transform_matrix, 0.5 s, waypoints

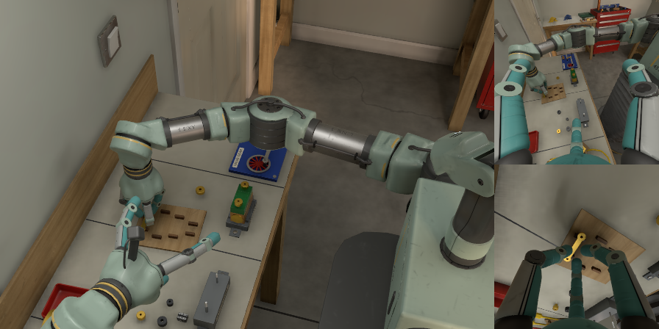R 649 -155 41, 0 0 -100, -100 -9 0, 16, tips 0 -16 147, 14 8 146, -14 8 147. L 474 94 340, -16 -93 -34, -91 0 42, 142, tips 0 82 147, 71 -41 147, -71 -41 147. Camera 202 615 1158, 18 -65 -74, -96 -27 1
right matrix: 0.089 -0.996 0.000 0.649 -0.996 -0.089 -0.001 -0.155 0.001 0.000 -1.000 0.041; gripper: 0.016; thumb: 0.000 -0.016 0.147; index: 0.014 0.008 0.146; middle: -0.014 0.008 0.147
left matrix: 0.394 -0.906 -0.155 0.474 -0.372 -0.003 -0.928 0.094 0.841 0.423 -0.339 0.340; gripper: 0.142; thumb: 0.000 0.082 0.147; index: 0.071 -0.041 0.147; middle: -0.071 -0.041 0.147

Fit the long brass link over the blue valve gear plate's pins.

right matrix: 0.085 -0.996 0.000 0.649 -0.996 -0.085 -0.001 -0.155 0.001 0.000 -1.000 0.031; thumb: 0.000 -0.016 0.146; index: 0.013 0.007 0.146
left matrix: 0.394 -0.906 -0.155 0.474 -0.372 -0.003 -0.928 0.094 0.841 0.423 -0.338 0.340
